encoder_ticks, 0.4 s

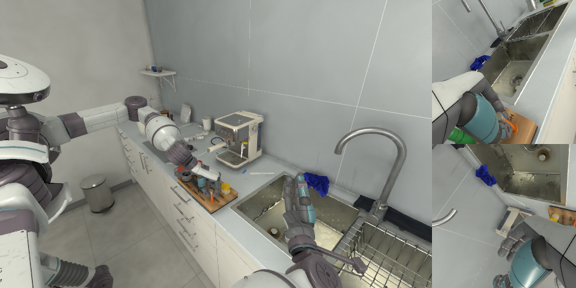R joints 115 91 -111 89 25 54 -117, 682 -590 325, 52 48 70, 47 53 -71, 36, tips 21 30 153, 34 86 155, 9 86 155. L joints 114 13 -104 108 48 -60 74, 623 -232 83, 4 -2 -100, -81 58 -4, 0, tips 22 -45 153, 24 -72 155, 9 -56 78. Torso joints 488. Base. Camera 217 -811 696, 55 71 -45, 77 -63 -5
3356,3087,781,3061,2334,2660,717,36,21,30,153,34,86,155,9,86,155,3340,2197,859,3271,2593,1363,2893,0,22,-45,153,24,-72,155,9,-56,78,488,0,0,2048

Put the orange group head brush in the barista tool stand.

3356,3087,781,3061,2334,2660,717,36,21,30,153,34,86,155,9,86,155,3327,2196,855,3268,2578,1364,2896,0,23,-53,150,26,-62,152,9,-56,78,487,0,0,2048
